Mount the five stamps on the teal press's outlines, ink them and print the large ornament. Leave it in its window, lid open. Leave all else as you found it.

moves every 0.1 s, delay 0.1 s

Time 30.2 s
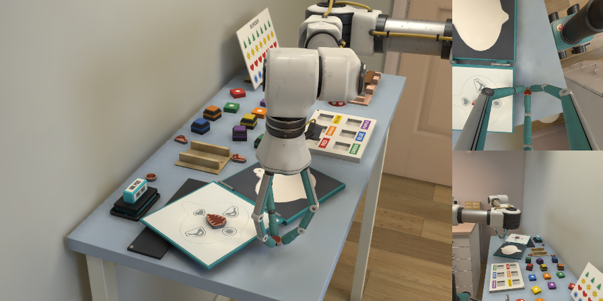C530 R519654446499600500523500403012t500488700i510506699m488507699e552594531

R458490525500561500500e502492506
R457491525500563500500e502492505
R456491526500563501500
R456491525500562501500
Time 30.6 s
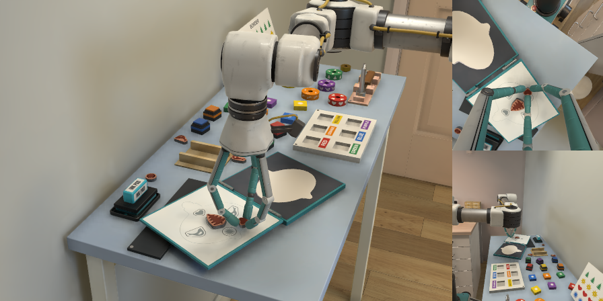C530 R505652455500600500455500411013t500488699i510506699m488507700e552591533

R458492524500560501500
R462495522500555501500
R471501517500542501500
R481507511500529501500
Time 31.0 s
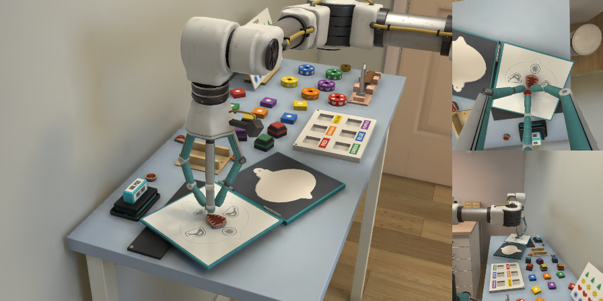C530 R491649463500600500409500458013t500488699i510506699m488507700e552590532

R490510505500516501500
R496509501
R499505499
hold
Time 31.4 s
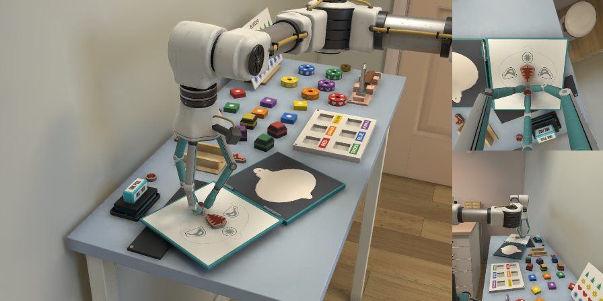C530 R488653466499600500403499476013t500488699i510506699m488507700e552591531

hold
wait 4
R501502498
R502503498501499500500t500501500
R502504498
